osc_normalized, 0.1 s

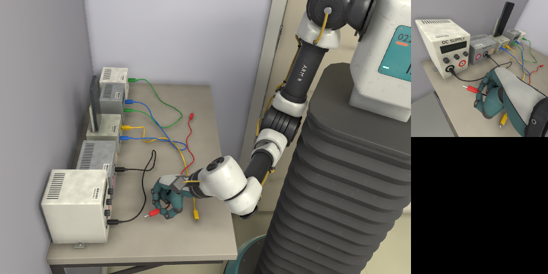R 388 -399 59, 36 -20 -91, -49 -87 0, 0, tips 17 38 106, 19 54 108, 7 44 65, -10 41 58, -21 40 52. Base. Camera 869 -117 786, -71 -27 -65, -43 90 9

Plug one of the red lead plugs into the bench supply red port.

[-0.003, -0.039, -0.018, 0.003, 0.005, -0.117, 1.00, 0.000, 0.000, 0.000, 0.000, 0.000, 0.000, 0.000, 0.000, 0.000, 0.000, 0.000, 0.000, 0.000, 0.000, 0.000, 0.000, 0.000, 0.000]
